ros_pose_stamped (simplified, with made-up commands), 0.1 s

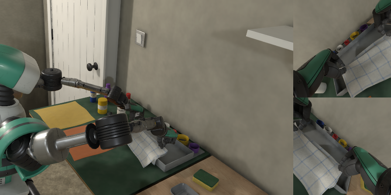R 640 -250 78, 10 6 -99, 98 16 11, 0, tips 16 40 123, 16 55 124, 6 45 63, -10 43 56, -22 42 51. L 640 -54 84, 11 -6 -99, -98 16 -12, 0, tips 16 -39 124, 16 -54 124, 6 -45 63, -10 -43 56, -22 -42 51. Base. Camera -171 -977 850, 61 66 -44, 77 -63 11
right_pose: {position: {x: 0.6396, y: -0.2496, z: 0.0777}, orientation: {x: 0.648, y: 0.760, z: 0.054, w: 0.019}}
right_gripper: {position: 0.0000}
right_thumb: {thumb_x: 0.0156, thumb_y: 0.0397, thumb_z: 0.1231}
right_index: {index_x: 0.0163, index_y: 0.0550, index_z: 0.1242}
right_middle: {middle_x: 0.0064, middle_y: 0.0447, middle_z: 0.0626}
right_ring: {ring_x: -0.0099, ring_y: 0.0432, ring_z: 0.0558}
right_little: {little_x: -0.0218, little_y: 0.0420, little_z: 0.0508}
left_pose: {position: {x: 0.6399, y: -0.0537, z: 0.0843}, orientation: {x: -0.645, y: 0.762, z: -0.058, w: 0.025}}
left_gripper: {position: 0.0000}
left_thumb: {thumb_x: 0.0155, thumb_y: -0.0389, thumb_z: 0.1236}
left_index: {index_x: 0.0164, index_y: -0.0542, index_z: 0.1242}
left_middle: {middle_x: 0.0063, middle_y: -0.0446, middle_z: 0.0628}
left_ring: {ring_x: -0.0105, ring_y: -0.0429, ring_z: 0.0558}
left_little: {little_x: -0.0221, little_y: -0.0421, little_z: 0.0507}
base: {forward: 0.0000, left: 0.0000, turn_left: 0.000}

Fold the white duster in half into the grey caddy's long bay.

right_pose: {position: {x: 0.6688, y: -0.2520, z: 0.0623}, orientation: {x: 0.647, y: 0.759, z: 0.067, w: 0.031}}
right_thumb: {thumb_x: 0.0167, thumb_y: 0.0465, thumb_z: 0.1206}
right_index: {index_x: 0.0175, index_y: 0.0470, index_z: 0.1212}
right_middle: {middle_x: 0.0063, middle_y: 0.0448, middle_z: 0.0627}
right_ring: {ring_x: -0.0100, ring_y: 0.0434, ring_z: 0.0556}
right_little: {little_x: -0.0211, little_y: 0.0412, little_z: 0.0514}
left_pose: {position: {x: 0.6679, y: -0.0554, z: 0.0679}, orientation: {x: -0.644, y: 0.761, z: -0.069, w: 0.033}}
left_thumb: {thumb_x: 0.0158, thumb_y: -0.0476, thumb_z: 0.1205}
left_index: {index_x: 0.0178, index_y: -0.0461, index_z: 0.1212}
left_middle: {middle_x: 0.0062, middle_y: -0.0445, middle_z: 0.0627}
left_ring: {ring_x: -0.0107, ring_y: -0.0432, ring_z: 0.0556}
left_little: {little_x: -0.0217, little_y: -0.0421, little_z: 0.0506}
